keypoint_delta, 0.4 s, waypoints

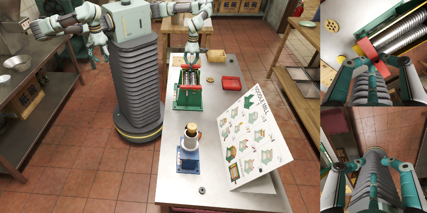R -324 542 954, 0 100 0, -73 0 68, 42, tips 0 -29 146, 25 15 147, -25 15 146. L 173 670 1070, -2 99 -14, -10 -14 -99, 13, tips 0 23 146, 5 -9 141, -6 -9 141. Base. Camera 853, -2 69 72, 100 3 0

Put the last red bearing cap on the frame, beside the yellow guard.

R500500500497500503503500497t500499500i500500500m500500500 L500512501501502512499498487t500472484i485518486m517516486 B500500500
